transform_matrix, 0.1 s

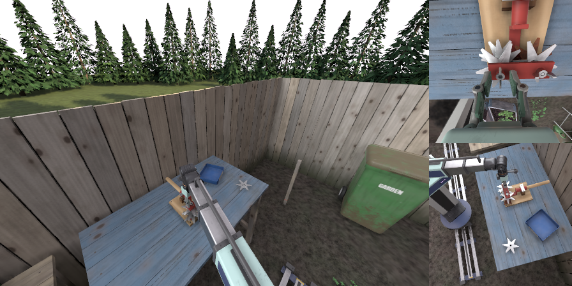R 551 458 142, 0 0 -100, 87 -49 0, 36. Base. Camera 43 192 839, 85 21 -48, 24 -97 0
matrix: 0.492 0.871 -0.004 0.551 0.871 -0.492 -0.003 0.458 -0.004 -0.002 -1.000 0.142; gripper: 0.036
base: 0.000 0.000 0.000

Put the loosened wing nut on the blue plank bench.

matrix: 0.492 0.870 -0.003 0.551 0.870 -0.492 0.000 0.458 -0.001 -0.002 -1.000 0.137
